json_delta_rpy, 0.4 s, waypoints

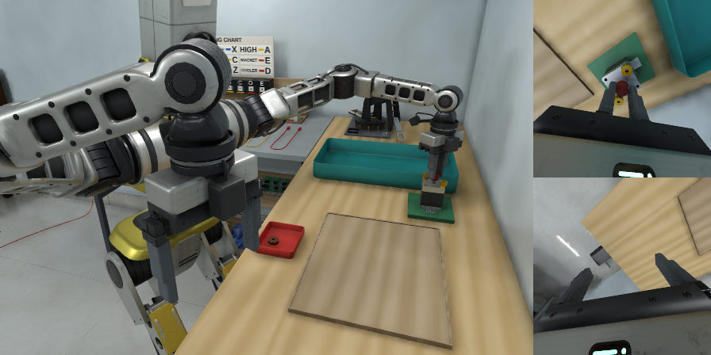R 462 -257 1099, 0 0 -100, 0 100 0, 110. L 417 560 917, 0 0 -100, 36 93 0, 22. Base. Camera 758 -473 1369, -63 65 -42, 73 68 -3

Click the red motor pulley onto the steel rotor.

{"right": {"position": {"x": 0.0, "y": 0.1, "z": 0.0}}, "left": {"position": {"x": -0.1, "y": 0.0, "z": 1.8}, "rotation": {"roll": -0.1, "pitch": 0.0, "yaw": 0.0}, "grip": 0.41}}
